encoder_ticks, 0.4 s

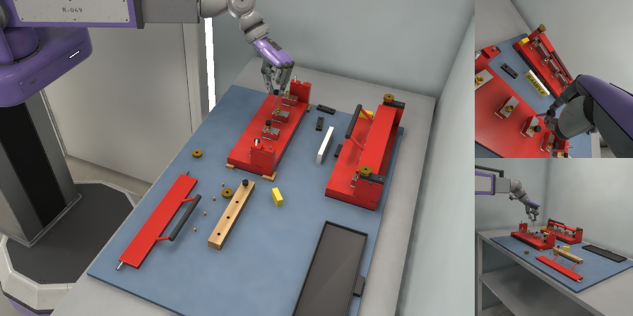R joints -29 89 113 -34 -62 30, 690 248 163, 5 -30 -95, 100 5 3, 0, tips 15 39 122, 16 64 122, 7 32 70, -8 29 64, -17 31 57. Torso joints 668. Base. Camera 1029 -627 820, -33 64 -69, 89 46 0
1720,3058,113,1663,1346,2384,0,15,39,122,16,64,122,7,32,70,-8,29,64,-17,31,57,668,0,0,2048

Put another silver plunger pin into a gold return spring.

1682,3029,130,1642,1351,2437,0,16,48,118,16,57,121,7,32,70,-8,28,64,-17,31,57,668,0,0,2048
